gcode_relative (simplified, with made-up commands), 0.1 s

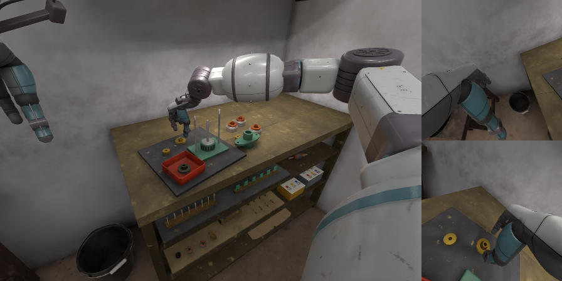R 762 -534 69, 2 0 -100, 99 -11 2, 31, tips 22 22 153, 21 94 155, 9 54 93. L 721 -109 283, 0 0 -100, -100 0 0, 119, tips 22 14 152, 30 -130 154, 6 -130 154. Camera 234 -71 447, 52 -67 -53, -79 -61 0

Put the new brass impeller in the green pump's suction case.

T1 G91 G1 X0.1 Y-0.4 Z-0.9 A0.0 B0.0 C0.0 S31.8
